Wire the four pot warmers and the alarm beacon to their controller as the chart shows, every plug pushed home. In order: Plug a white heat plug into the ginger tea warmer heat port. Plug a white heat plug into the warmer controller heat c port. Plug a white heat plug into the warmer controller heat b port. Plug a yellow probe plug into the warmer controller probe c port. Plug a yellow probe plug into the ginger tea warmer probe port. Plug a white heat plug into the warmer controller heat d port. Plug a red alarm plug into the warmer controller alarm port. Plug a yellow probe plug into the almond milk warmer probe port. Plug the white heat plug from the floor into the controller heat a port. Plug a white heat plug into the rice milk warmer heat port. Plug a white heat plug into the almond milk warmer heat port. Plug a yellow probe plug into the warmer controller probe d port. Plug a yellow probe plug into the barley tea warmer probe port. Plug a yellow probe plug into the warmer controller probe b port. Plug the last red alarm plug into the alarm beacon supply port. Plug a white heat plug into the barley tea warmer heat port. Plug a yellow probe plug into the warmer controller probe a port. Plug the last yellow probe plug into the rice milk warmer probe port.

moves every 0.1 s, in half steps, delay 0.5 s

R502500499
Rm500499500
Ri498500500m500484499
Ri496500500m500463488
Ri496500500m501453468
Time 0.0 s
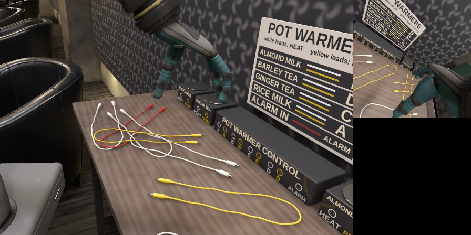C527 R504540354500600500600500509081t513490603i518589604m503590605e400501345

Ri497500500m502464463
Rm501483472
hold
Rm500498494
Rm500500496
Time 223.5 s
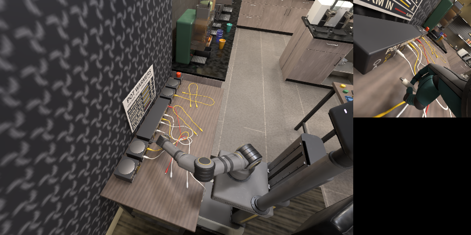C550 R488748400490599503531500595001t515528591i515547592m506538552e537672319

hold
hold
hold
Re500478513
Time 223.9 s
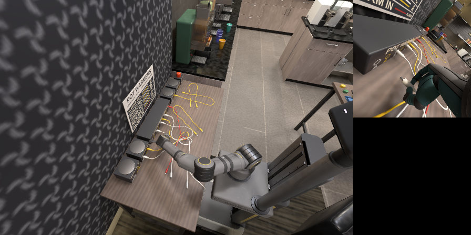C550 R488748400490599503531500595001t515529591i515547592m506538552e537672319

R503500501e501458527
Re502446539
Re504446545
Re505452547
Re506456549
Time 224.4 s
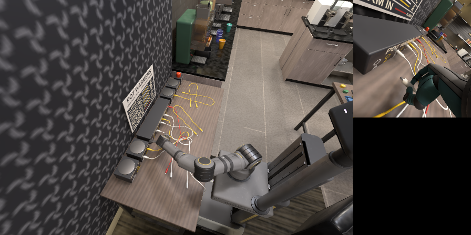C550 R488748400490599503531500595001t515529591i515547592m506538552e537671320

Re508460550
R499494503
R499490503
R500480500
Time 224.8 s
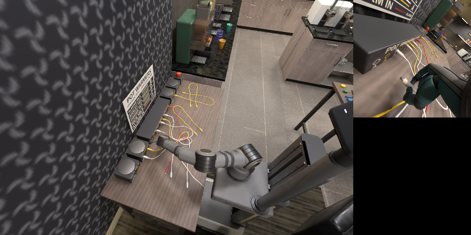C550 R488748400490599503531500595001t515529591i515547592m506538552e538661327

R500472500
R500458500
R500448500
R500436494
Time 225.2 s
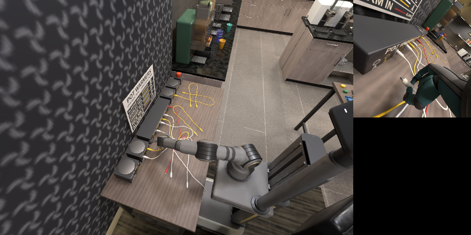C550 R488747400490599503531500595001t515529591i515547592m506538552e539656334

R498424486499498498500
R494412475506490498500e536454482
R491402459511480496500e545450470
R490388444520470496500e557446456
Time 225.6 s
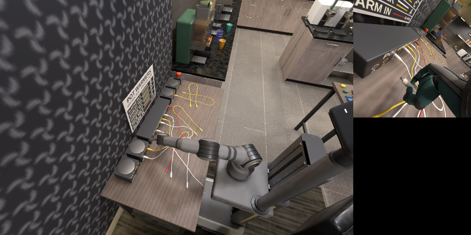C550 R488740400490599503531500595001t515529590i515547592m506538552e541652333

R487378428523460494500e570444450
R484370415530452496500e587442450
R485364404535444499500e600442459
R486360393539438504500e613442471
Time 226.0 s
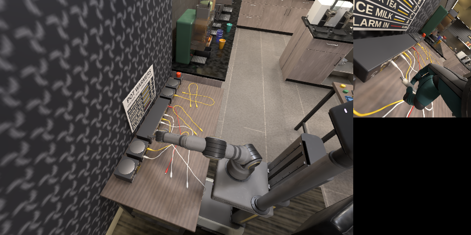C550 R487725395490599506526497597001t515529590i515547592m506538552e547644330

R487360384540432508500e618444493
R488360380542428512500e618446526
R490362379544426517500e609450574
R490380394538432519500e575458633
